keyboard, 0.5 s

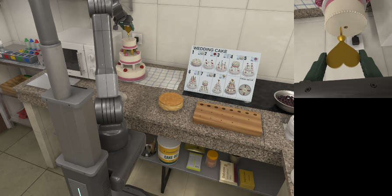R -127 382 1452, 24 71 66, -94 0 35, 57. Base. Camera 743, 0 54 84, 100 1 0

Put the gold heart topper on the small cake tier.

> f20 w27 x6
